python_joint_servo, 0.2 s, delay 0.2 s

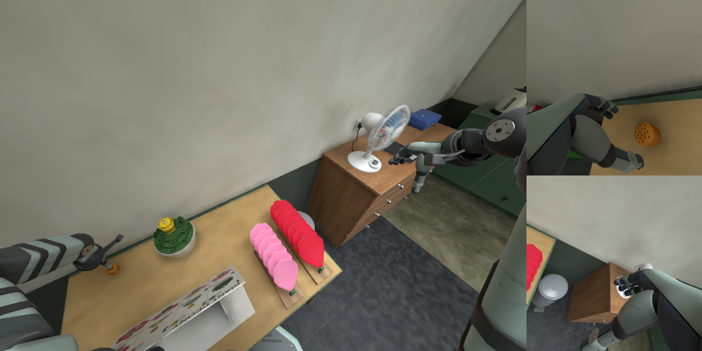R joints 161 -16 -55 114 -55 -20 -4, 454 -330 521, 0 0 -100, 100 0 0, 81, tips 13 -10 103, 18 89 104, 3 90 105, -11 90 102. L joints 102 70 21 80 37 25 5, 349 639 97, 0 1 -100, -16 -99 -1, 67, tips 12 0 105, 20 -78 105, 6 -79 105, -9 -34 55. Torso joints 839. Base. Camera 135 5 824, 71 2 -71, 3 -100 0
right.servo_j([2.805, -0.273, -0.964, 1.984, -0.962, -0.355, -0.076])
right.gripper.move(0.081)
right.move_thumb(0.013, -0.010, 0.103)
right.move_index(0.018, 0.089, 0.104)
right.move_middle(0.003, 0.090, 0.105)
right.move_ring(-0.011, 0.090, 0.102)
left.servo_j([1.780, 1.221, 0.374, 1.388, 0.644, 0.434, 0.087])
left.gripper.move(0.067)
left.move_thumb(0.012, 0.000, 0.105)
left.move_index(0.020, -0.078, 0.105)
left.move_middle(0.006, -0.079, 0.105)
left.move_ring(-0.009, -0.034, 0.055)
torso.move(0.839)
base.move(0.000, 0.000, 0.000)

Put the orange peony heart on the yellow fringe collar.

right.servo_j([2.803, -0.273, -0.963, 1.983, -0.961, -0.355, -0.074])
left.servo_j([1.707, 1.183, 0.392, 1.347, 0.618, 0.410, 0.123])
left.gripper.move(0.063)
left.move_thumb(0.012, -0.003, 0.105)
left.move_index(0.020, -0.075, 0.105)
left.move_middle(0.006, -0.076, 0.105)
